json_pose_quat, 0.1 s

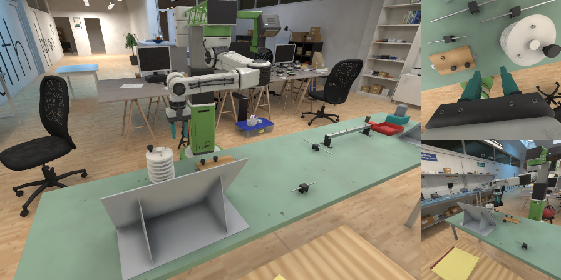R 659 -263 210, 0 -1 -100, 12 -99 1, 42. Base. Camera 1511 -353 616, -86 23 -45, 26 97 0
{"arm": {"position": [0.659, -0.263, 0.210], "rotation": [0.004, 0.998, 0.060, -0.002], "gripper": 0.042}, "base": [0.000, 0.000, 0.000]}

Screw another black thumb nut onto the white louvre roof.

{"arm": {"position": [0.648, -0.227, 0.188], "rotation": [-0.001, 0.972, 0.237, -0.001]}}
